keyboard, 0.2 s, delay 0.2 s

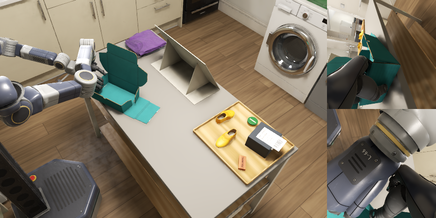R -378 1048 1158, 48 87 8, -82 41 39, 54, tips 13 -2 124, 15 91 125, 6 44 74, -10 40 66, -21 39 60. L -371 1084 1086, 41 85 35, -72 7 69, 4, tips 14 -36 123, 20 -56 125, 4 -54 125, -13 -53 121, -27 -57 109. Base. Camera 1111, 0 76 65, 100 0 0

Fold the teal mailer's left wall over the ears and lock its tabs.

R> w1 x13 thumb 1 2 0 L> x4
